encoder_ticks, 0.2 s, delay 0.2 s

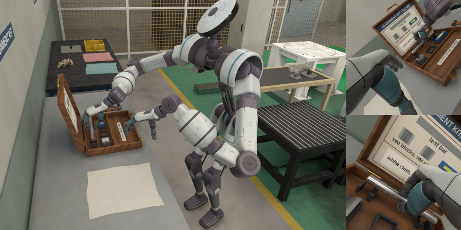R joints 68 58 -61 115 15 -72 74, 741 -306 73, 24 -9 -97, 94 -23 26, 18, tips 21 38 153, 28 77 154, 5 77 155. L joints 56 38 -37 132 42 -79 21, 596 46 175, 14 -10 -98, -76 63 -17, 119, tips 22 14 152, 30 -130 154, 6 -130 154. Torso joints 478. Base. Camera 1146 1071 950, -51 -70 -49, -82 57 4
2822,2710,1353,3358,2224,1233,2885,18,21,38,153,28,77,154,5,77,155,2686,2481,1631,3549,2532,1151,2286,119,22,14,152,30,-130,154,6,-130,154,478,0,0,2048

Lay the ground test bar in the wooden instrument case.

2816,2707,1349,3358,2211,1232,2885,4,23,71,140,29,54,146,6,65,149,2685,2482,1631,3550,2531,1151,2286,119,22,14,152,30,-130,154,6,-130,154,479,0,0,2048
